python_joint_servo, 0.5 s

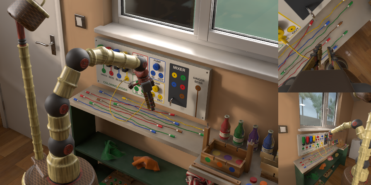R joints -10 1 24 92 -11 52 35, 609 63 135, 22 -11 -97, -32 -95 4, 20. Torso joints 12. Base. Camera -512 -1530 1346, 47 73 -50, 84 -54 0
arm.servo_j([-0.178, 0.012, 0.412, 1.610, -0.193, 0.907, 0.607])
arm.gripper.move(0.020)
torso.move(0.012)
base.move(0.000, 0.000, 0.000)

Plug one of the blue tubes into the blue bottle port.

arm.servo_j([-0.063, 0.050, 0.412, 1.588, -0.130, 0.985, 0.810])
